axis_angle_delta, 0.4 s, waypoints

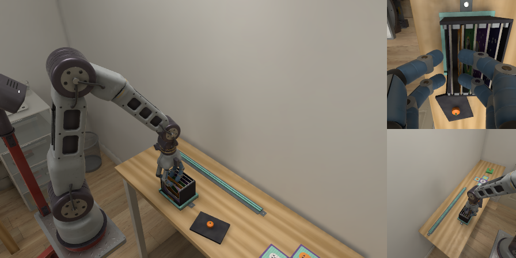R 651 -85 937, 0 -1 -100, 100 0 0, 18, tips 18 -17 146, 18 16 146, -18 17 146, -18 -16 146. Camera 160 -731 1767, 56 59 -58, 72 -70 -1

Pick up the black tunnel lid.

position: 0.1 -2.0 2.6; rotation: 0.05 -0.49 -0.87 18.0; gripper: 4.3; thumb: 0.0 -1.3 0.0; index: 0.0 1.4 0.0; middle: 0.0 1.4 0.0; ring: 0.0 -1.4 0.0
